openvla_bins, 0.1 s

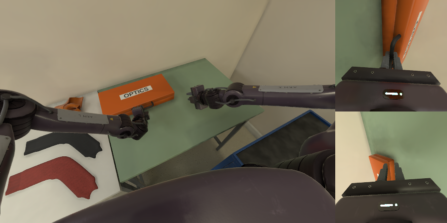R 122 -84 708, -33 -16 93, 29 92 26, 20. L -146 -13 732, -9 -44 89, -22 -87 -45, 10. Base. Head -16 54. Camera 641, 0 -58 -82

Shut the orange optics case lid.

128 128 128 128 128 128 46 128 129 128 128 128 128 19 128 128 128 128 128
